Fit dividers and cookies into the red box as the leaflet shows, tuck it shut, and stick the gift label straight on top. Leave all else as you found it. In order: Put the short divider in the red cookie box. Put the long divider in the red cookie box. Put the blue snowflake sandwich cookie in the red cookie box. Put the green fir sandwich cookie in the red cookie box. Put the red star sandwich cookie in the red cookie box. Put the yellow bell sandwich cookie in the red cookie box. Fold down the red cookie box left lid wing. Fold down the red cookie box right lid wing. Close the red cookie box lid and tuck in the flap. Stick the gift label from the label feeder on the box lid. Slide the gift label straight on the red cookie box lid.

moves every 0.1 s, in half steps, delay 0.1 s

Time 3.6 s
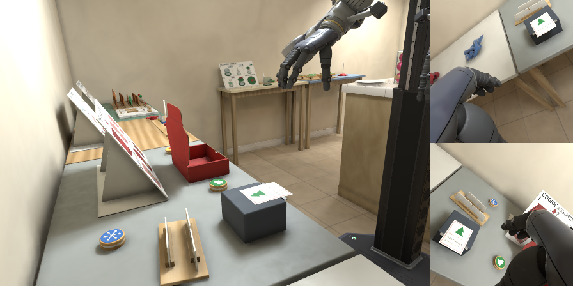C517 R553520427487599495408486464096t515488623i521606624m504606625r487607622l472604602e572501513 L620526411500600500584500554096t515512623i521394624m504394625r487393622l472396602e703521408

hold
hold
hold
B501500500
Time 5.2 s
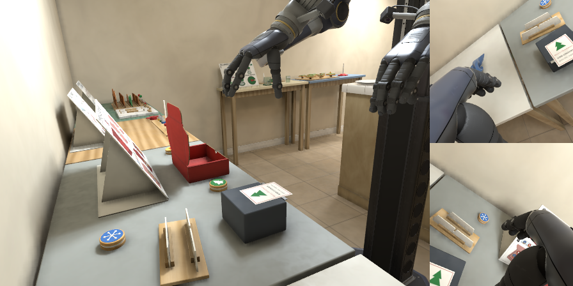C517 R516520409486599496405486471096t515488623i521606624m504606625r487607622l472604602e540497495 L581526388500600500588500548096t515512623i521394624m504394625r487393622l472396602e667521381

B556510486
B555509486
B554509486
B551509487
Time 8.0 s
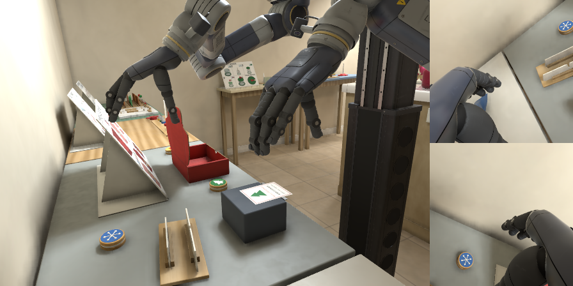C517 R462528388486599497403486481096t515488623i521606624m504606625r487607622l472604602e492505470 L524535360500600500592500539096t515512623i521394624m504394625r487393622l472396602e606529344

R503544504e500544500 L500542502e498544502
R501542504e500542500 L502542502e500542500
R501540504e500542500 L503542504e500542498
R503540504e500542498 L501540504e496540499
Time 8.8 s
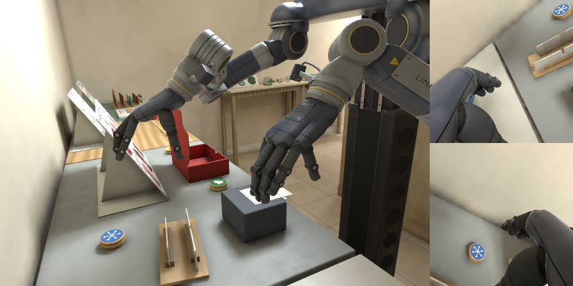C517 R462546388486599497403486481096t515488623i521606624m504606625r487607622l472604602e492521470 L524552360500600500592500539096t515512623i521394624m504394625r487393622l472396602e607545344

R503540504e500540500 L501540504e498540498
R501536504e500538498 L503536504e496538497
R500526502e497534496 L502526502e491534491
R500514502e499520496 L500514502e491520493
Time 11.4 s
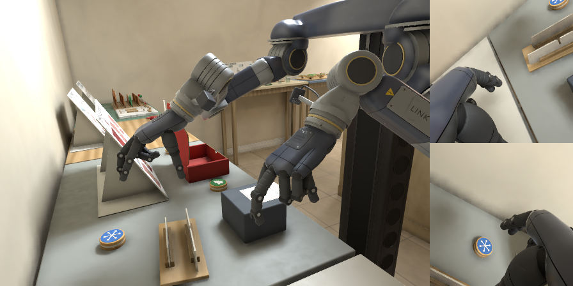C517 R462556388486599497403486481096t515488623i524605624m506606625r489540576l479538578e492533470 L524562360500600500592500539096t515512623i523394624m506394625r490460566l479461560e605557343

Rr500501497l500501495
R502504498t500508501i500489501m500492500l501501496 L503498504500502500500
R507512489t500512501i500485501m500488500r500500499 L507496505500506502500
R511526476t500512501i500487500m500488500 L511492509501514504500
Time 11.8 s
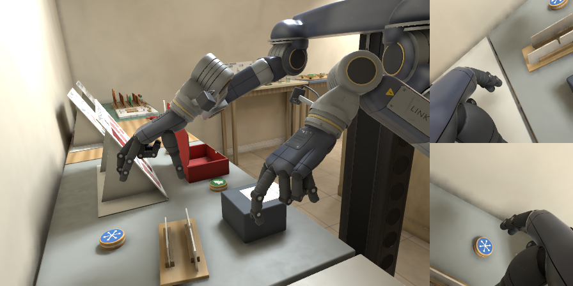C517 R462556388486599497403486481096t515489623i524603625m506605625r490540567l478539561e492533470 L524562361500600500592500538096t515512623i523394624m506394625r490460566l479461560e606557343

R517542461t500512500i500489500m500488500 L516490514499524506500
R522552451t500513500i500488500m500488500 L520488515499530508500
R521554447t500513500i500488500m500488500 L522488517501532508500
R518544455t500512500i500489500m500488500 L523488519501534508500
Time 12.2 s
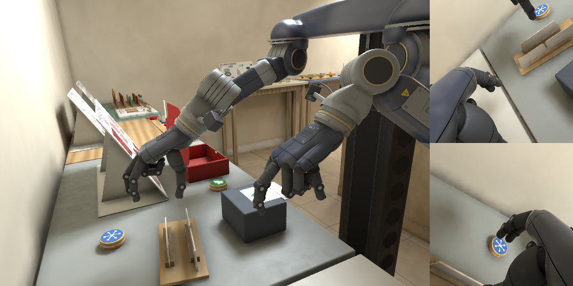C517 R465565379486599498403486481066t515506624i524585626m506588625r490540566l479539560e496535463 L527560363496600500597504523096t515512623i523394624m506394625r490460566l479461560e612558346

R512532470t500510500i500495500m500489500 L521486519501534508500e536506515
R506516485t500503500i500496500m500495500 L521486519501534508500e532504514
R504506497t500502500m500496500 L522488517501534508500e528504516
Rm500499500 L522488517501534510500e525504519
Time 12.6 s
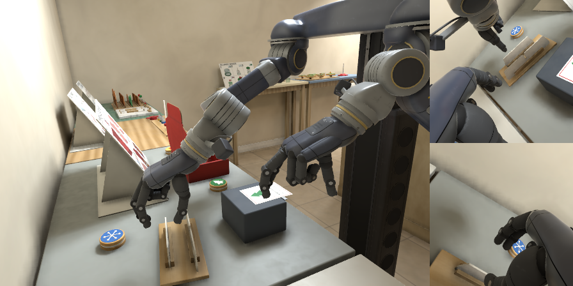C517 R467572371486599498403486481042t515518624i524574625m506575625r490540566l479539560e500536457 L532557367490599503599511494096t515512623i523394624m506394625r490460566l479461560e621560351

Rt500509499i499495499m500495499r500501498l500500499 L522486517501532510500
Rt500503500i500498500m500498500r500500499l500499500 L522488517501532508500
Rt500501500i500501500m501500500l500500501 L522488517501534506500
R500498502m500502500r500500501l500500501 L520488517501534506500
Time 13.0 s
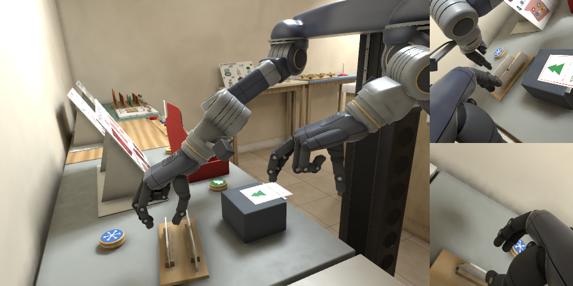C517 R468572372486599497403486481033t515523624i523571625m506571625r490540565l479539559e500536457 L536555370484599507595517472096t515512623i523394624m506394625r490460566l479461560e624561354

Rt500498500 L520488517501532508500
L518492514501526506500
L511494511501516504500
L507496507500510502500
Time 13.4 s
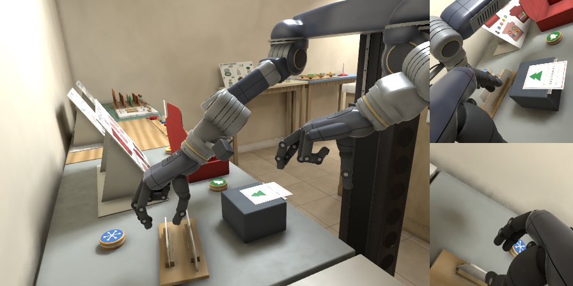C517 R468572372486599497403486481038t515520624i524573625m506573625r490540566l479539560e500536457 L540553373481598512584522450096t515512623i523394624m506394625r490460566l479461560e625561355

hold
hold
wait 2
L501498504
L503498506
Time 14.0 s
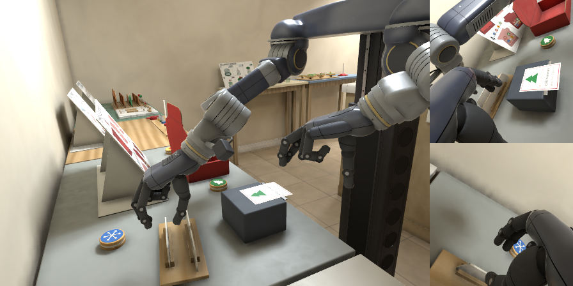C517 R467572372486599497403486481038t515520624i524573625m506573625r490540566l479539560e500536457 L541552374481597512582523447096t515512623i523394624m506394625r490460566l479461560e625561355

hold
hold
hold
R503506504t500505500i500495500m500496500
R503516506
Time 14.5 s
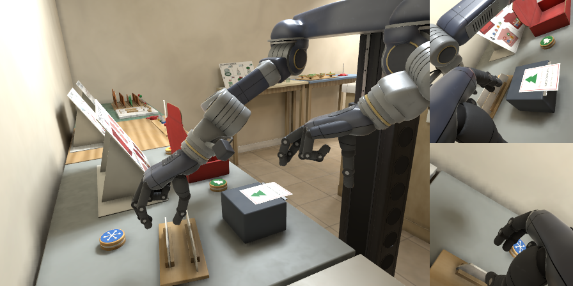C517 R468572372486599497403486481038t515520624i524573625m506573625r490540566l479539560e500536457 L541552374481597512582523448096t515512623i523394624m506394625r490460566l479461560e625561355

R503530506500500498500t500505500m500496500e501508506
R505542505t500504500i500495500m500496500
R503548506t500504500m500496500
R503544504i500495500m500496500
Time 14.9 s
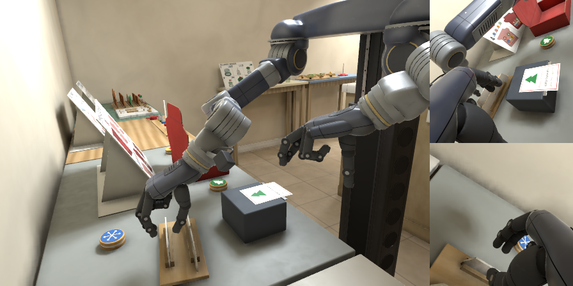C517 R468579372487599497403487481027t515526624i524568625m506569625r490540566l479539560e501538458 L541552374481597512582523448096t515512623i523394624m506394625r490460566l479461560e625561355

R503532504t500504500i500495500m500496500
R502520502t500504500i500495500m500496500
R500508502t500504500i500495500m500496500
Rt500504500i500495500m500496500
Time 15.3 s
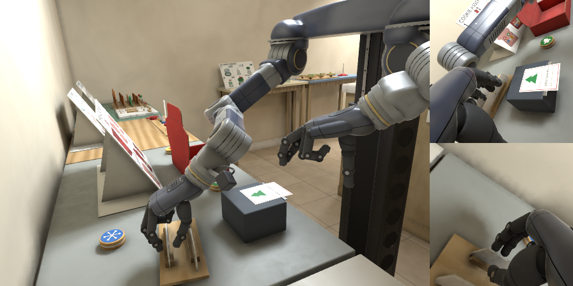C517 R468587372487599498403487481016t515531624i524561625m506563625r490540566l479539560e503542458 L541552374481597512582523448096t515512623i523394624m506394625r490460566l479461560e625561355

Rt500504500i500495500m500496500
Rt500504500i500495500m500496500
Rt500504500i500495500m500496500
Rt500504500i500495500m500496500
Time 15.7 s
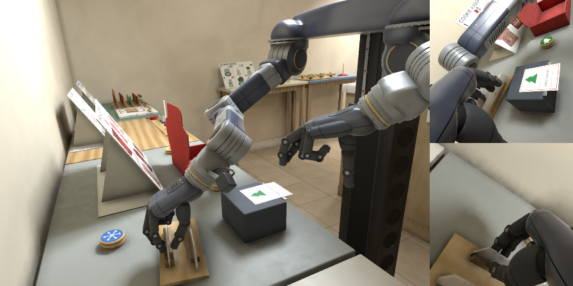C517 R468587372487599497403487481006t515536624i524555626m506558625r490540566l479539560e503542458 L541552374481597512582523448096t515512623i523394624m506394625r490460566l479461560e625561355

Rt500504500m500496500
Rt499500500i500499499m500496500
Rt500501499i499498499
Rt501514495i498492497m500495497r500500499l500500498
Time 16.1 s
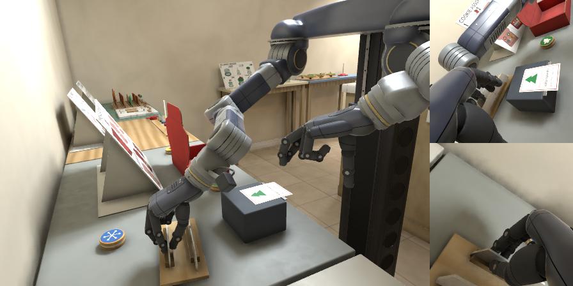C517 R468587372487599497403487481001t515537625i524553626m506554625r490540566l479539560e503542458 L541552374481597512582523448096t515512623i523394624m506394625r490460566l479461560e625561355

Rt503528488i496486495m499490494r500500497l501500497
Rt505536482i495481492m499486491
Ri495481491r500500497l501501497
R501490504i495480490m500485491r500500497
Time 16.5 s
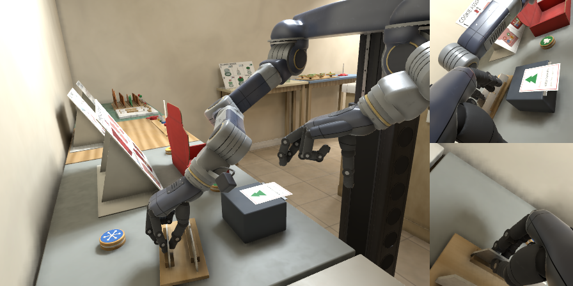C517 R468587372487599497403487481000t515540624i523552626m505552624r490540563l479539557e503542458 L541552374481597512582523448096t515512623i523394624m506394625r490460566l479461560e625561355

R501480504t505533482l501500498
R500464502r500500497l500500498
R502448502
R502432502r500501497l500500498e487470494
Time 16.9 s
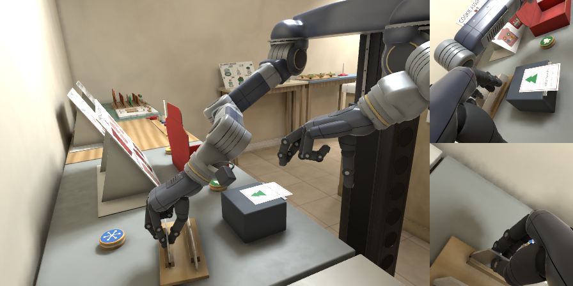C517 R468583372487599497403487481000t515540624i524551626m504552624r490540561l479540555e502540458 L541552374481597512582523448096t515512623i523394624m506394625r490460566l479461560e625561355

R500422502e485462494
R500410502r500501498l500501498e487458490
R501402504e488456487
R501400504r500501498e490452485
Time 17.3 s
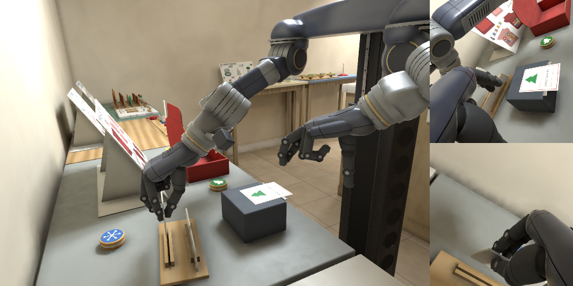C517 R468566372487599497403487481000t515540624i524551626m504552624r490541558l479540553e499533457 L541552374481597512582523448096t515512623i523394624m506394625r490460566l479461560e625561355

R502408502e494456485
R502430502r499501499l500501499e496464488
R502456502
R500478502
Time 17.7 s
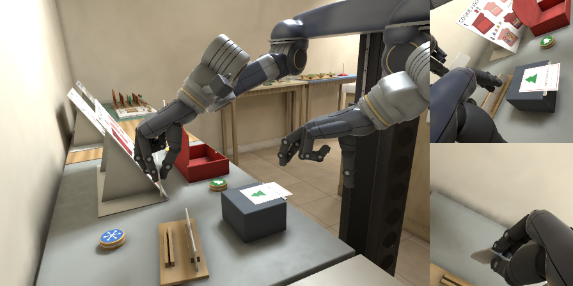C517 R468547372487599497403487481000t515540624i524551626m504552624r490542556l478541551e497524454 L541552374481597512582523448096t515512623i523394624m506394625r490460566l479461560e625561355

hold
R501498504
hold
B500499500
B499493500
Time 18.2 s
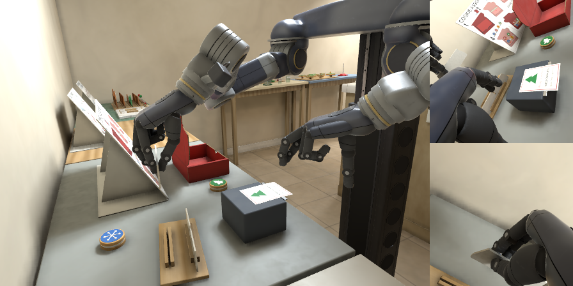C517 R468544372487599497403487481000t515540624i524551626m504552624r490542556l478542551e497522454 L541552374481597512582523448096t515512623i523394624m506394625r490460566l479461560e625561355

L501498504 B497482500
B494469499
B492458499
B491449499
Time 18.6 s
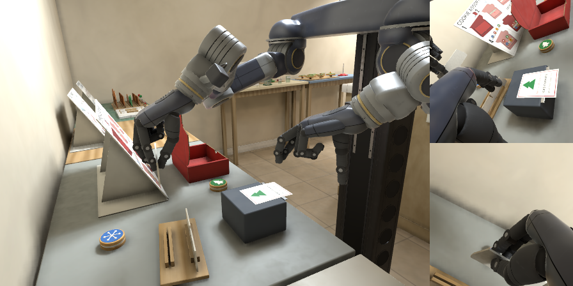C517 R467545379487599498403487481000t515540624i524551626m504552624r490542556l478542551e495522462 L539552380481597513582523448096t515512623i523394624m506394625r490460566l479461560e623561362

B490442499
B490439499
B490440499
B490444499
